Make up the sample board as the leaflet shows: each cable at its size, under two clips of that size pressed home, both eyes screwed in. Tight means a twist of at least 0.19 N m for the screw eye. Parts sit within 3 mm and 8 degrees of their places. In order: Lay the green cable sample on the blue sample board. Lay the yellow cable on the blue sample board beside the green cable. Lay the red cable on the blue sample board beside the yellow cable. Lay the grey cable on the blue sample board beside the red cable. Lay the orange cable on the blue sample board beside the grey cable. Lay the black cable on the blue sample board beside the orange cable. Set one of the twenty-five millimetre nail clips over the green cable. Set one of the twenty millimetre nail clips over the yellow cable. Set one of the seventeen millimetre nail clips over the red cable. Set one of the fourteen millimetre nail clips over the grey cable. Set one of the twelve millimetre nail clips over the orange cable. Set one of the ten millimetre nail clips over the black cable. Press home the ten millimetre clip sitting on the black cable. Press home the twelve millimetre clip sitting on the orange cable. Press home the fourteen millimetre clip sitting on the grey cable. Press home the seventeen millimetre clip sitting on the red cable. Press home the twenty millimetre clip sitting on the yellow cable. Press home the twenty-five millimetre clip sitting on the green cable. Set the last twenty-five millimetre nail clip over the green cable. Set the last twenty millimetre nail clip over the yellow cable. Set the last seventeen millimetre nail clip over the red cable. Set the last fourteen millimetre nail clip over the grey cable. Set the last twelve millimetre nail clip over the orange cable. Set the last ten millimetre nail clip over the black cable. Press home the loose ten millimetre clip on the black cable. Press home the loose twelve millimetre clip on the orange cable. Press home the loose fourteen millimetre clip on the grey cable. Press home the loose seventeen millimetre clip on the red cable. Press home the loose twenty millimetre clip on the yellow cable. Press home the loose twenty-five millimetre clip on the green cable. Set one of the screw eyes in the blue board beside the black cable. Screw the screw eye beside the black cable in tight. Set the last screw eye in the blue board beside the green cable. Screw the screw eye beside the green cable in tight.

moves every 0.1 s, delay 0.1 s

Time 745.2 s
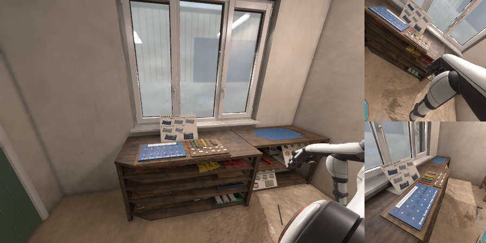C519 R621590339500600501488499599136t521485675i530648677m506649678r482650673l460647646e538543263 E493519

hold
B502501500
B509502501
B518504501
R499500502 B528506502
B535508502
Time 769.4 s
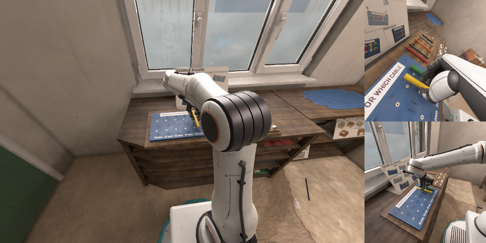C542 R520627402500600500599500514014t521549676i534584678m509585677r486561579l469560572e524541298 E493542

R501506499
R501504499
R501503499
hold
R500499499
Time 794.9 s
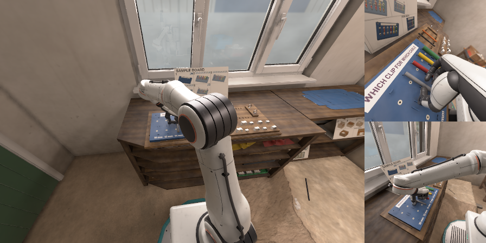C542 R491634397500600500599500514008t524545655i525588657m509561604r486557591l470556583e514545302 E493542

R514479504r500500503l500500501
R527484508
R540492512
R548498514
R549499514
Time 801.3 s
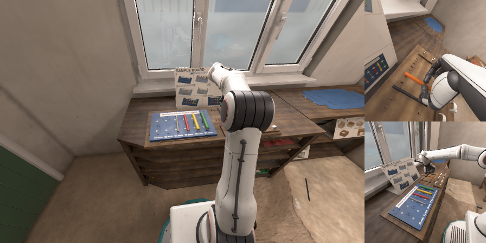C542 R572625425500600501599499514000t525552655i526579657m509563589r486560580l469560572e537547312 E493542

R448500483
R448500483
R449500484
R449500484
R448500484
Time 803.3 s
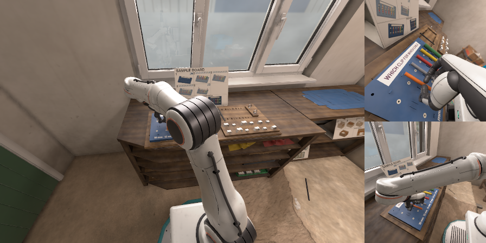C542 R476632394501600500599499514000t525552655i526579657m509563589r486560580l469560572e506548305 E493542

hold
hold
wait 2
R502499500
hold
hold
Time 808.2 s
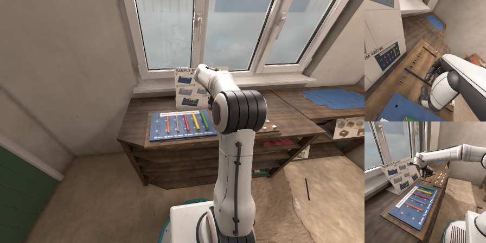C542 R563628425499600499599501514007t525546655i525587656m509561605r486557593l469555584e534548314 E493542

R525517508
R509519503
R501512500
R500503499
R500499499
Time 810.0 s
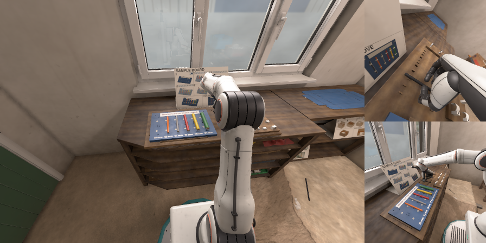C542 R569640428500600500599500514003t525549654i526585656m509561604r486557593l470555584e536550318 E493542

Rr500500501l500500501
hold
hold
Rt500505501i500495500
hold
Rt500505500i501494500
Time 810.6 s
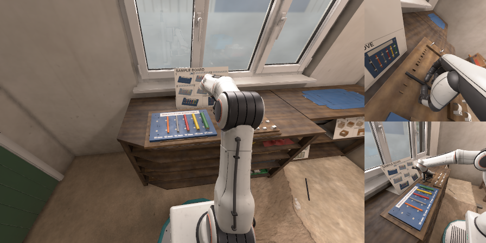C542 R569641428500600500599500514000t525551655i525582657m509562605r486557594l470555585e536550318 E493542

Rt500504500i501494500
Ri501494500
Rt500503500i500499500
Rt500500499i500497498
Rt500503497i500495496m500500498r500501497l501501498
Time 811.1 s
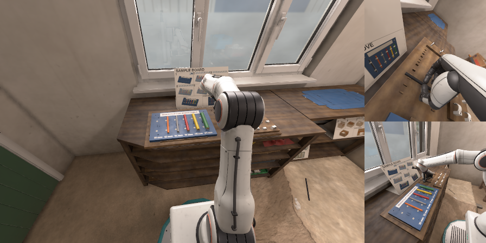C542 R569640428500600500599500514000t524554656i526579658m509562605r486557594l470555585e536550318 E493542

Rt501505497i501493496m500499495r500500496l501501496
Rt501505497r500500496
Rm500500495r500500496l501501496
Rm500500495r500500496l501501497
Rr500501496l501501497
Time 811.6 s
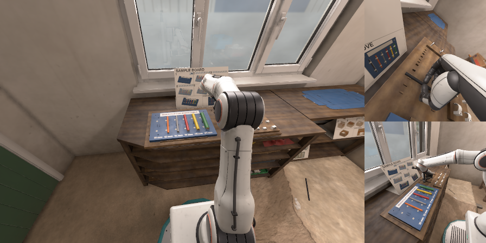C542 R569641428500600500599500514000t524553655i526579657m509562598r486557588l470557579e536550318 E493542

Rm500500496r500501496l500501497
Rm500500496r500501496l500501497
R500495499
R500488499m500500496r500501496l500501497
R499477499
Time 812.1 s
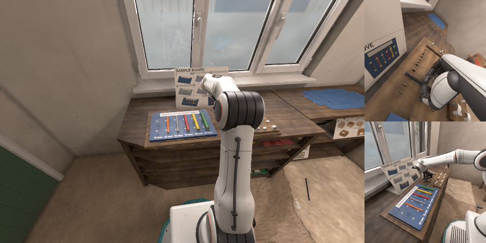C542 R569638428500600500599500514000t524553655i526578657m510562592r486558583l470558575e536550317 E493542

R498468499m500501497r499501497l500501497
R488468496m500502498r499502498
R471477490
R457489486
R452496484
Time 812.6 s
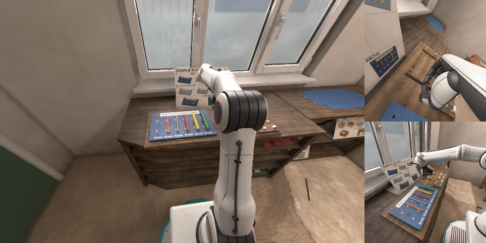C542 R557626424500600501599500514000t524553655i526578657m510564589r486560579l469560572e532546312 E493542

R451499484
R451500484
R450500484
R451500484
R450500483
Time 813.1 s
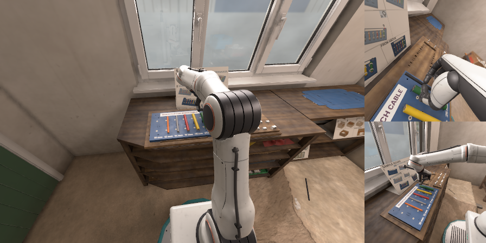C542 R530625415501600501599499514000t524553655i526578657m510564589r486560579l469560572e525544306 E493542

R452500483
R452500484
R451500484
R450500484
R451500484
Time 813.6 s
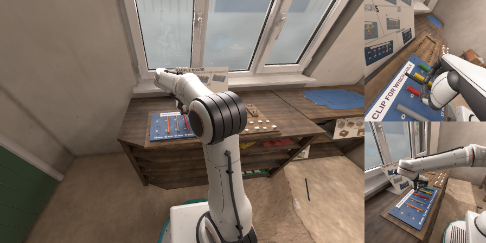C542 R503625406501600501599499514000t524553655i526578657m510564589r486560579l469560572e517545305 E493542

R451500484
R451500484
R452500484
R452500484
R453501484
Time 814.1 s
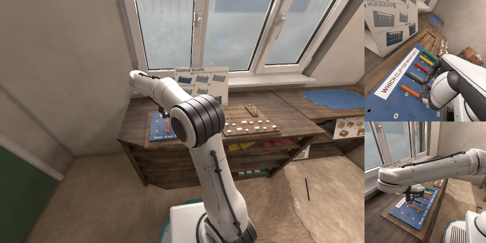C542 R476625397501600500599499514000t524553655i526578657m510564589r486560579l469560572e506549306 E493542

R454504484
R465510488
R481516494
R495515498
hold
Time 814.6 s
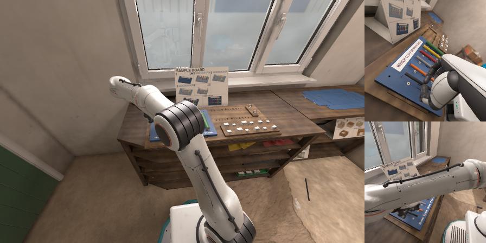C542 R461631392501600500599499514000t524553655i526578657m510564589r486560579l469559572e498554308 E493542

R501500499
hold
hold
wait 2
R502499500
hold
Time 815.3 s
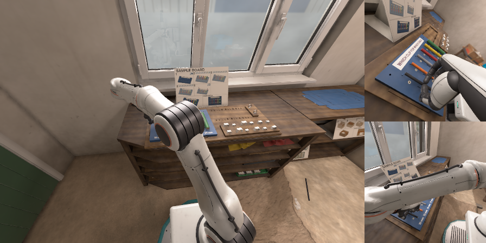C542 R461632392500600500599500514000t524553655i526578657m510564589r486560579l469559572e499554308 E493542

R502499499
hold
hold
R501502499
R501505499
R501507499
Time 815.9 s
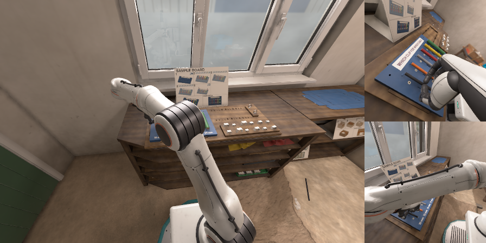C542 R461633392500600500599500514000t524553655i526578657m510564589r486560579l469559572e499554308 E493542

R501506499
R501504499
R501502499
hold
hold
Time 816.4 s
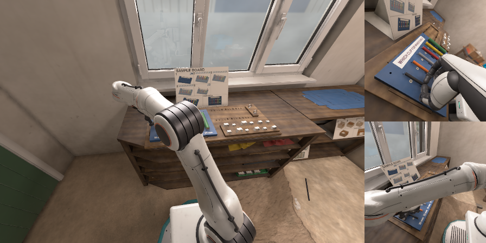C542 R461636392500600500599500514000t524553655i526578657m510564589r486560579l469559572e498554308 E493542

hold
Rt500503498i500497498
Rt501500500i500499500
Rt500499500i500501500
Rt500498500i500502500
Rt500497500i500503500
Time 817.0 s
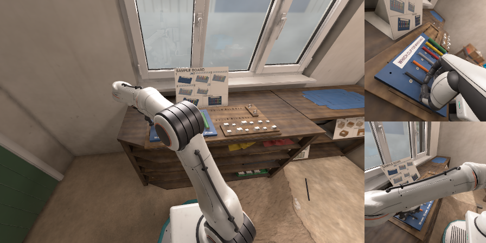C542 R461636392500600500599500514000t525552655i526579657m510564589r486560579l469559572e499554308 E493542

Rt500493500i499508500m500499506r500500504l501498504
Ri499508500m500499508r500498505l500498504
Rm499499508r500496506l501497508
Rm499500509r500498507l500499505
Ri500501499m499500508
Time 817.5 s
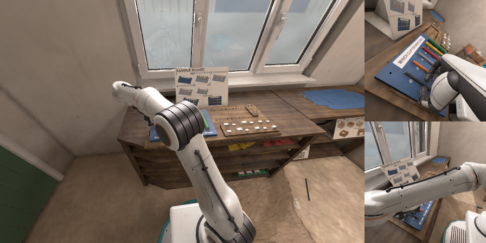C542 R461636392500600500599500514009t525545655i525588657m509562598r486557587l469556579e499554308 E493542

Rm500500503r500500506l500500502
Rm500500503r500500503l501500502
R501495500m500500502r500500503l501500502
R501487500r500500502l501500502
R506480499501498500500m500500502r500500502l500500502
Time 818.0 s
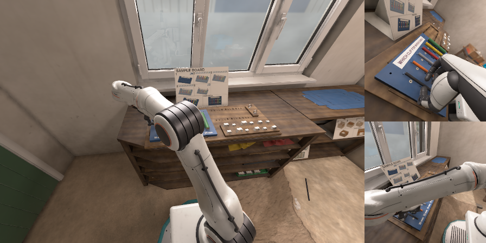C542 R461633392500600500599500514009t525545655i525589656m509562604r486557593l469556582e499554308 E493542

R515475498500495500500l500499502
R527479496500491500500
R540489496500486500500l501499501
R546498495500483500500
R548499495500483500500
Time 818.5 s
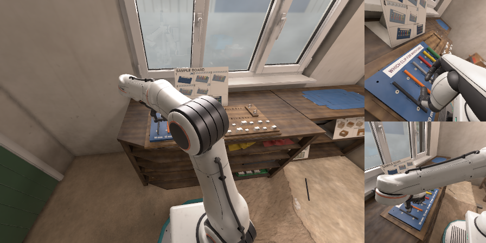C542 R478626391500600500594501534009t525545655i525589656m509562605r486557594l470555585e513543296 E493542

R547498494500483500500
R547499494500483499500
R547499494501483499500
R548499495501483499500
R548499495501483499500
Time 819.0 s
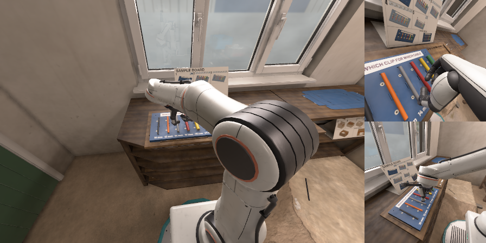C542 R503626389500600500577501563009t525545655i525589656m509562605r486557594l470555585e530535277 E493542

R547499494500483500500
R548499494500483500500
R548499495501483499500
R547499495501484499500
R547499495501484500500
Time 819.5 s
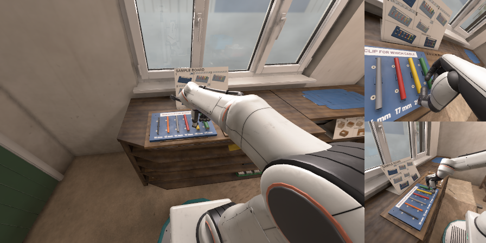C542 R529626387500600499552501585009t525545655i525589656m509562605r486557594l470555585e538535259 E493542

R545500495501484500500
R542500496501485500500
R538499496500487499500
R536499496500488499500
R534499497501488500500
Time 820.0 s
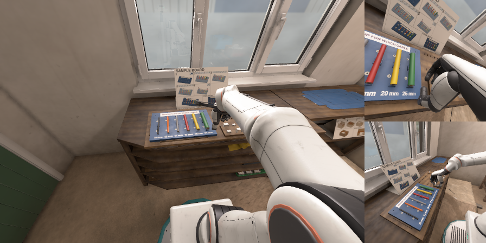C542 R551626385500600499526501597009t525545655i525589656m509562605r486557594l470555585e534536253 E493542

R535500497501488500500
R535500497500488500500
R535500497500487499500
R536499496501486499500
R538499496501486500500
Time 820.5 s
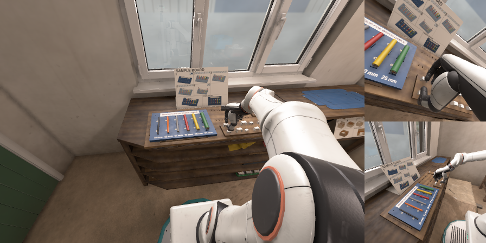C542 R570625384500600500501500600009t525545655i525589656m509562605r486557594l470555585e532535260 E493542

R537501496500487500500
R527506497499490500500
R516507498499494500500
R506504499500498499500
hold
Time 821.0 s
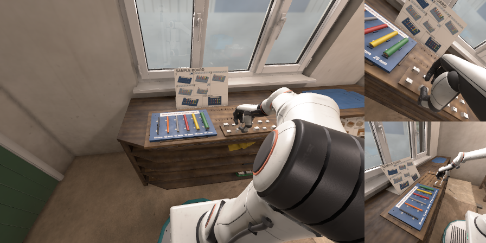C542 R583628383500600500486500599009t525545655i525589656m509562605r486557594l470555585e537535269 E493542

hold
hold
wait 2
R499500500
hold
hold
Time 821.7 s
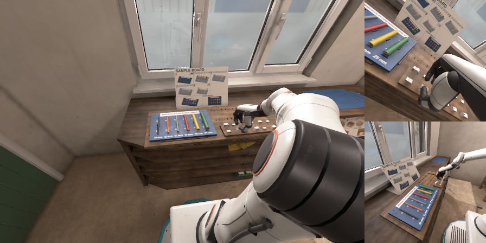C542 R582628383500600500486500599009t525545655i525589656m509562605r486557594l470555585e536535269 E493542

R500506499
R500512499
R500515499
R501513500500500500500
hold
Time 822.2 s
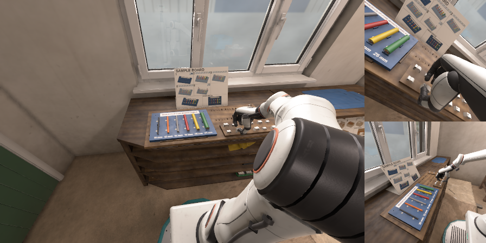C542 R582633383500600500486500599009t525545655i525589656m509562605r486557594l470555585e538535271 E493542

R500502499
hold
hold
Rt500503500i500497500
Rt500505500i500495500
hold
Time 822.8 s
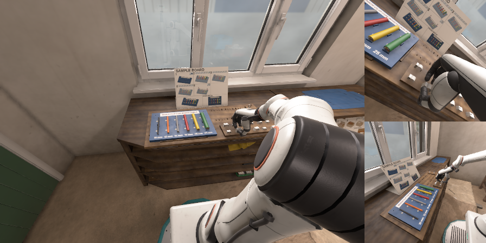C542 R582634383500600500486500599007t525546655i525588657m509562605r486557594l470555585e538535271 E493542

Rt500503500i501495500
Rt500502500i501495500
Rt500498500i500499500
Rt500500498i500498498m500500499r500500499l500500499
Rt500504497i500497497m500500495r500500496l501501497
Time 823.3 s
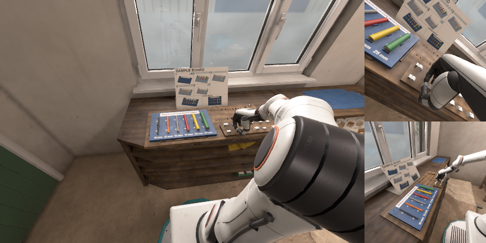C542 R582634383500600500486500599003t525549655i526583657m509562605r486557594l470555585e538535271 E493542

Rt501506497i501495497l501501496
Rm500500495r500500496l501501496
Rt501505498i501495498m500500496r500500496l501501496
Rm500500496r500500496
Rm500500496r500501496l500501497
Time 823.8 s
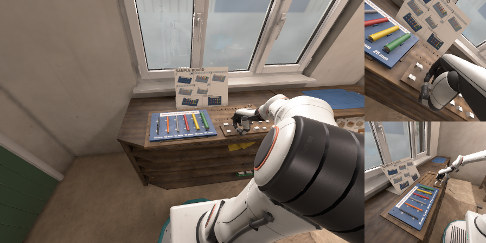C542 R582634383500600500486500599001t525550653i526582656m509562598r486557588l470557579e538535271 E493542

R500498500m500500496r500501496l500501497
R500492500m500500496r500501496l500501497
R500483500m500500496r500501496l500501497
R497473502i501495498m500500496r499501497l500501497
R491469505
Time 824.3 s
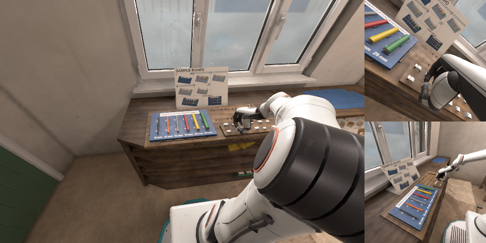C542 R582629383500600500486500599000t525550653i526582656m509562592r486558582l469558574e536535269 E493542

R477477514m500502498r499502498
R464488522
R457497527
R456499528t500505499m500500499r500502499
R455500527
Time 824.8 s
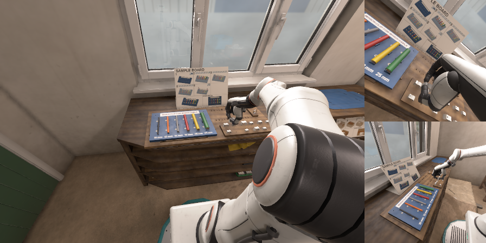C542 R566621393500600499486501599001t525550653i526582656m509564589r485560580l469559573e536535269 E493542

R455500527
R455500527
R455500527
R456499526
R459500525
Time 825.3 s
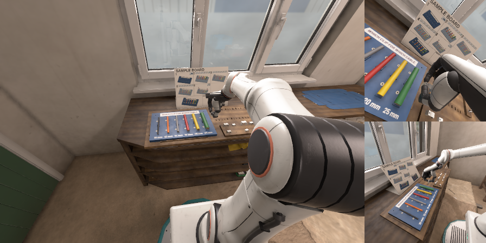C542 R541621408501600499486501599001t524551654i526582656m509564589r486561580l469559572e537535277 E493542

R471507518
R484512510
R494508503
R499503500
Rt502506498i501494498
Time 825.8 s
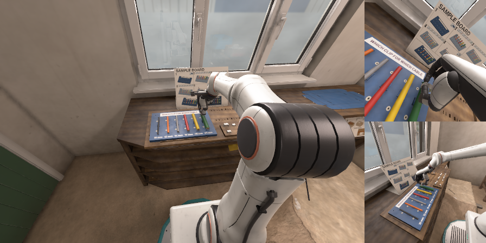C542 R530624415500600499486501599001t524551654i526582656m509564589r486561580l469559572e536536282 E493542

hold
hold
R500499499
hold
R501498499
hold
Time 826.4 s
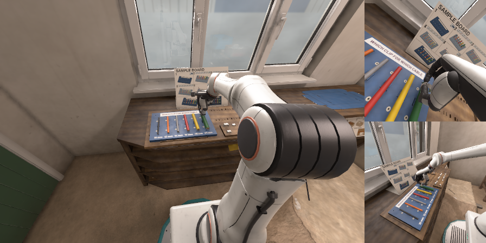C542 R530624415500600500486500599001t525551654i526582656m509564589r486561580l469559572e536536282 E493542

hold
hold
R500505499502500500500
R501510499503500500500
R501513499503500500500
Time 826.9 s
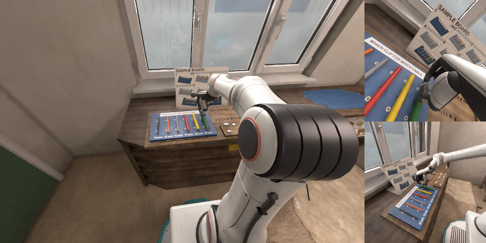C542 R530626415500600502486498599001t525551654i526582656m509564589r486561580l469559572e536536282 E493542

R501511499503500500500
R500508499
R500504499
R500503499
R501502499
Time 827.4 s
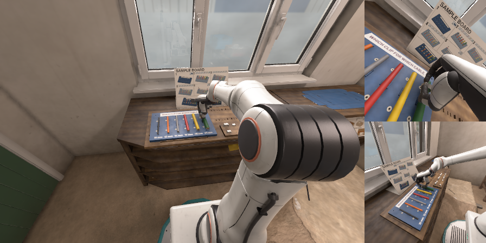C542 R530631415500600504486496599001t525551654i526582656m509564589r486561580l469559572e536536282 E493542

R500502499
R500503499
hold
hold
hold
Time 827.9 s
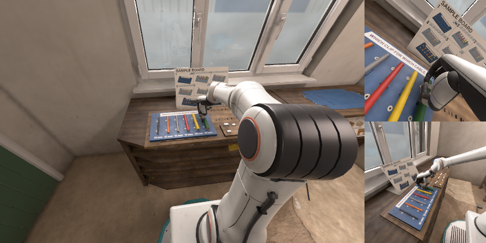C542 R530632415500600504486496599001t525551654i526582656m509564589r486561580l469559572e536536282 E493542

Rt500503499i500497498
Rt500501500i500499500
Rt500499500i500501500
Rt500498500i500502500
Rt500497500i500502500
Rt500497500i500503500
